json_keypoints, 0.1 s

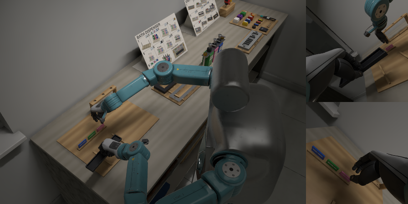R 684 -127 90, 2 -1 -100, 92 -39 2, 16, tips 15 31 125, 24 62 126, 6 62 125. L 542 115 183, 35 -9 -93, -90 24 -36, 0, tips 15 -39 124, 25 -53 126, 6 -55 125. Base. Camera 224 680 1139, 14 -68 -72, -98 -21 1
{"right": {"points": [681.2, -125.1, 209.6, 667.0, -119.8, 89.2, 700.2, -133.8, 90.0], "thumb": [15.3, 31.2, 124.5], "index": [23.6, 62.0, 125.7], "middle": [6.4, 62.4, 125.4]}, "left": {"points": [500.0, 125.9, 295.1, 532.7, 117.3, 179.5, 550.7, 112.5, 186.7], "thumb": [14.8, -38.9, 124.2], "index": [24.7, -52.5, 125.8], "middle": [5.9, -54.7, 124.9]}, "base": [0.0, 0.0, 0.000]}

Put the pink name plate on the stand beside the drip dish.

{"right": {"points": [682.7, -121.6, 188.6, 669.4, -115.7, 68.0, 702.6, -130.8, 69.2], "thumb": [15.4, 30.9, 124.6], "index": [23.6, 62.2, 125.8], "middle": [6.6, 62.4, 125.7]}, "left": {"points": [484.6, 160.9, 326.1, 517.6, 153.8, 210.5, 535.8, 149.7, 217.7], "thumb": [16.7, -51.8, 119.9], "index": [22.7, -45.4, 122.7], "middle": [5.5, -48.9, 122.0]}, "base": [0.0, -0.1, 0.000]}
